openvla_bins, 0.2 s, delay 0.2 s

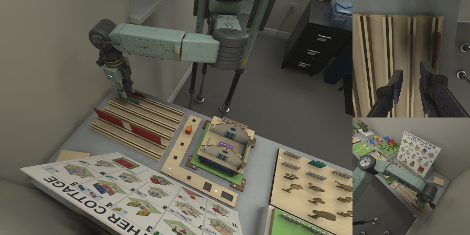R -209 -109 723, 2 56 83, 42 -76 50, 24. Base. Camera 621, -1 -55 -83

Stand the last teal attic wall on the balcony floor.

128 128 128 129 128 128 51 128 128 128
